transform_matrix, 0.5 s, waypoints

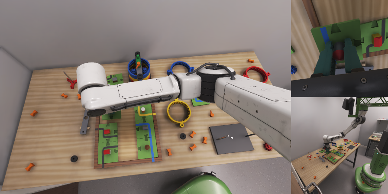R 747 186 85, -1 -1 -100, -90 44 1, 21. Base. Head -30 65. Camera 495 165 646, 37 -21 -91, -50 -87 0
matrix: -0.438 -0.899 -0.011 0.747 -0.899 0.438 -0.006 0.186 0.010 0.007 -1.000 0.085; gripper: 0.021
base: 0.000 0.000 0.000
head: -0.524 1.135

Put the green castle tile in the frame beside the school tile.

matrix: -0.404 -0.915 0.000 0.755 -0.915 0.404 -0.003 0.210 0.003 -0.002 -1.000 0.065; gripper: 0.016
head: -0.525 1.133
